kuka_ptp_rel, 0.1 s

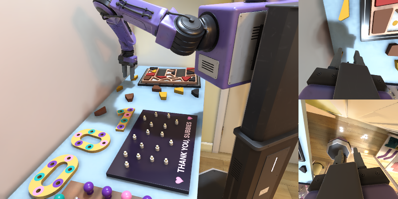R joints 163 0 -21 134 20 -35 -9, 353 -349 143, 0 0 -100, -21 -98 0, 33. L joints 125 42 28 95 -52 -62 -1, 538 331 72, 6 7 -100, -77 -63 -9, 39. Torso joints 742. Base. Camera -458 569 473, 82 -29 -49, -37 -93 -6

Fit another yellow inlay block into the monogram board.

R: PTP_REL {A1 -0.14, A2 0.09, A3 -0.01, A4 -0.02, A5 -0.03, A6 0.16, A7 -0.08}
L: PTP_REL {A1 -0.90, A2 1.37, A3 0.27, A4 -0.58, A5 -1.18, A6 0.32, A7 -2.27}
